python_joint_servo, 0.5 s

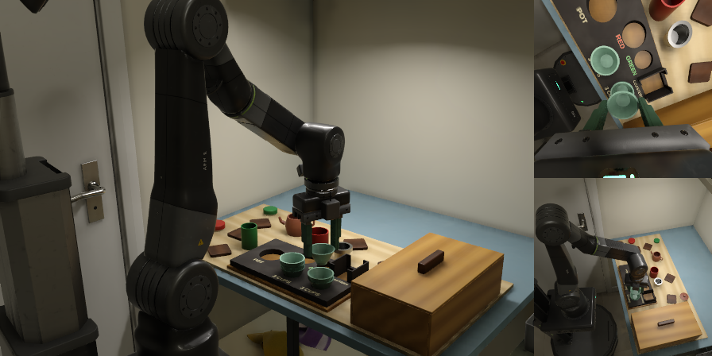R joints -12 16 107 0 56 -67, 411 7 120, 0 0 -100, 98 -20 0, 54. Torso joints 397. Base. Camera -339 -805 641, 57 76 -32, 79 -61 -3
arm.servo_j([-0.207, 0.284, 1.873, 0.001, 0.983, -1.166])
arm.gripper.move(0.054)
torso.move(0.397)
base.move(0.000, 0.000, 0.000)

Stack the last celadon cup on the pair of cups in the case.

arm.servo_j([-0.211, 0.301, 1.898, 0.002, 0.942, -1.163])
arm.gripper.move(0.049)
